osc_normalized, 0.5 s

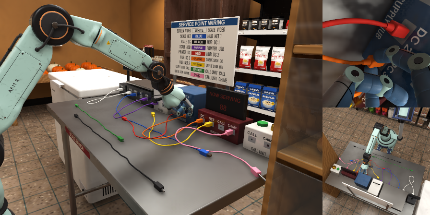R 675 -36 847, 64 -2 -77, 77 -2 64, 18, tips 0 28 102, 11 -2 141, -12 -2 141. Base. Camera 31 -738 1153, 57 77 -28, 81 -59 1

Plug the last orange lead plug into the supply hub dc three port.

[-0.011, -0.001, 0.000, 0.000, 0.000, 0.000, 0.58, 0.000, 0.000, -0.008, 0.173, 0.022, 0.052, -0.170, 0.025, 0.053, 0.000, 0.000, 0.000]
